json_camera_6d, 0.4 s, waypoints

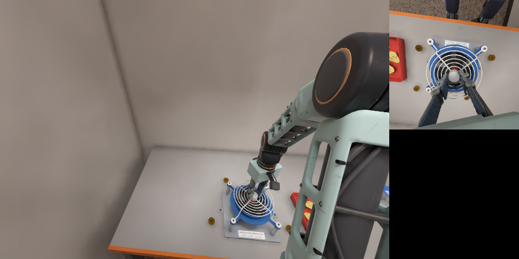R 253 269 673, 0 81 58, -96 17 -24, 30. Base. Camera 1574, 0 -81 -58
{"arm": {"position": [0.253, 0.269, 0.673], "rotation": [0.295, 0.557, -0.777, -0.956, 0.172, -0.240], "gripper": 0.030}, "base": [0.000, 0.000, 0.000]}

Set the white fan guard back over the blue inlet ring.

{"arm": {"position": [0.253, 0.273, 0.676], "rotation": [0.295, 0.556, -0.777, -0.956, 0.171, -0.240], "gripper": 0.024}, "base": [0.000, 0.000, 0.000]}
